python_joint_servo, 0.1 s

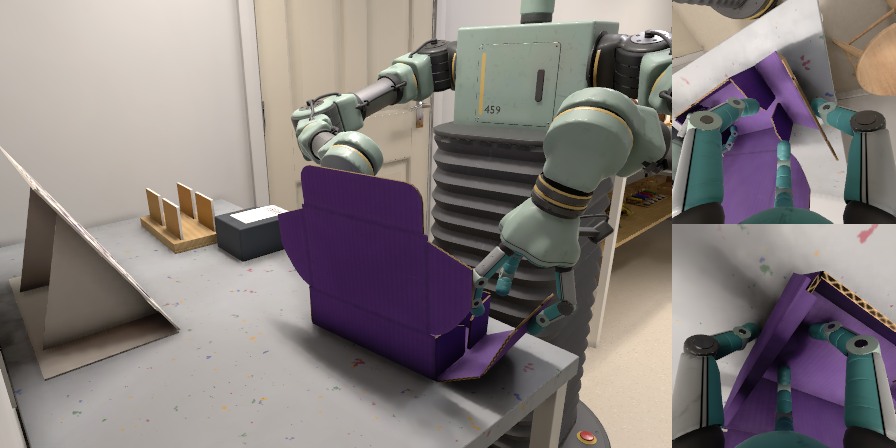R joints 73 15 -83 75 108 -106 4, 553 -53 17, 0 1 -100, 2 100 1, 64, tips 0 -40 147, 34 20 146, -35 21 146. L joints 68 39 -61 85 121 -111 -14, 556 200 100, 0 -31 -95, 3 95 -31, 65, tips 0 41 147, 35 -20 147, -35 -20 146. Torso joints 369. Base. Camera 1122 420 416, -70 -63 -33, -66 75 -3
right.servo_j([1.274, 0.261, -1.447, 1.316, 1.876, -1.851, 0.074])
right.gripper.move(0.064)
right.move_thumb(0.000, -0.040, 0.147)
right.move_index(0.034, 0.020, 0.146)
right.move_middle(-0.035, 0.021, 0.146)
left.servo_j([1.186, 0.672, -1.057, 1.476, 2.111, -1.939, -0.251])
left.gripper.move(0.065)
left.move_thumb(0.000, 0.041, 0.147)
left.move_index(0.035, -0.020, 0.147)
left.move_middle(-0.035, -0.020, 0.146)
torso.move(0.369)
base.move(0.000, 0.000, 0.000)

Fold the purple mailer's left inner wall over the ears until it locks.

right.servo_j([1.258, 0.250, -1.458, 1.300, 1.849, -1.842, 0.072])
right.gripper.move(0.074)
right.move_thumb(0.000, -0.040, 0.146)
right.move_index(0.037, 0.026, 0.149)
right.move_middle(-0.043, 0.027, 0.148)
left.servo_j([1.269, 0.588, -1.109, 1.498, 2.146, -1.953, -0.116])
left.gripper.move(0.064)
left.move_thumb(0.000, 0.040, 0.147)
left.move_middle(-0.034, -0.020, 0.146)
